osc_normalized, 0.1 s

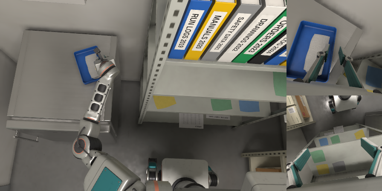R 364 -208 539, 0 0 -100, 0 100 0, 144. L 745 543 74, 59 25 -77, 38 -92 0, 30. Camera 212 372 1258, 27 -5 -96, 4 -100 6

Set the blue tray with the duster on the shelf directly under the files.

[0.000, 0.000, 0.000, 0.000, 0.000, 0.000, -1.00, 0.006, 0.002, -0.034, -0.001, -0.008, 0.001, 0.58]
